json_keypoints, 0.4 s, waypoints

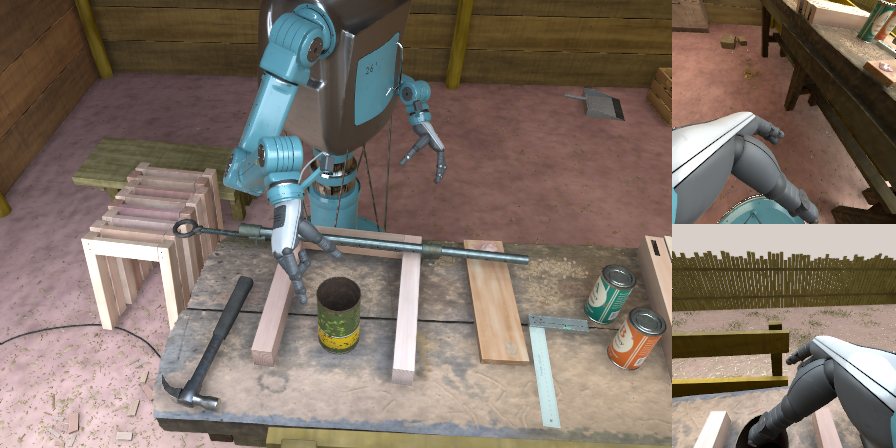R 399 -613 230, 65 6 -76, 9 -100 0, 69, tips 17 -10 124, 15 104 124, 7 43 74. L 276 42 -17, 2 -75 -66, -80 -41 43, 96, tips 15 12 123, 21 -106 124, 4 -106 125. Camera 771 -1095 931, -41 59 -69, 82 57 0
{"right": {"points": [321.2, -620.7, 321.3, 394.5, -568.7, 230.1, 402.8, -657.5, 229.7], "thumb": [17.1, -10.5, 123.7], "index": [15.4, 104.3, 124.2], "middle": [6.7, 43.0, 73.6]}, "left": {"points": [273.4, 131.5, 62.4, 229.7, 18.1, 7.7, 322.6, 65.8, -42.6], "thumb": [15.1, 11.9, 123.1], "index": [21.2, -105.6, 124.3], "middle": [4.1, -106.1, 125.3]}}

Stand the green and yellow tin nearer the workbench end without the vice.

{"right": {"points": [320.1, -621.4, 323.5, 393.2, -568.7, 232.2, 401.8, -658.7, 231.9], "thumb": [15.0, -12.1, 123.2], "index": [15.1, 105.9, 123.5], "middle": [6.7, 43.0, 73.7]}, "left": {"points": [273.3, 131.5, 62.4, 229.6, 18.0, 7.8, 322.6, 65.8, -42.5]}}
